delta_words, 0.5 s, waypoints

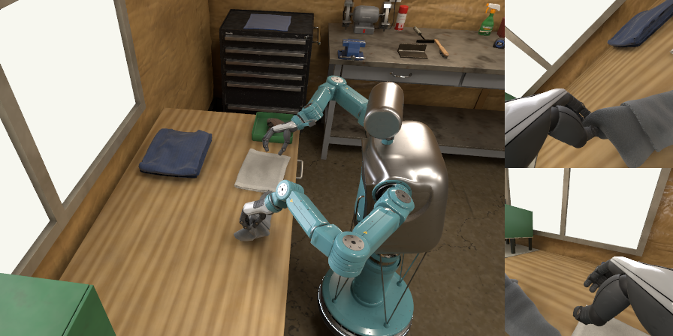R 93 946 1252, -29 78 -55, -96 -25 16, 39, tips 15 20 124, 21 74 125, 4 74 125. L 7 1014 909, -7 100 1, 99 7 -13, 1, tips 16 -41 123, 20 -59 126, 2 -56 125. Base. Camera 1979, 0 64 77, 100 -1 0

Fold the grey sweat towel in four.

R right 0 close 1t500500500i500500500m500500500 L right 11 up 62 away 31 tipaway 1 cw 1 tipleft 7 close 1t504468482i499527487m502512494
